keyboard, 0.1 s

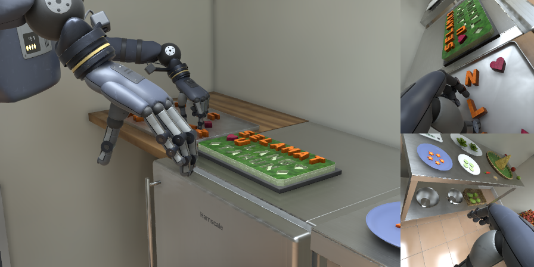R -76 259 713, 0 100 0, 98 0 -21, 96, tips 15 -12 123, 21 106 124, 4 106 125, -13 107 122, -28 104 102. L -31 485 1649, 0 100 0, -75 0 66, 28, tips 15 -17 124, 15 -76 126, 6 -43 74, -10 -41 66, -21 -39 59. Base. Camera 510, 0 30 95, 100 2 0

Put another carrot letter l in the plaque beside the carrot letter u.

L> f1 x9 thumb 0 -4 0 index 0 3 0
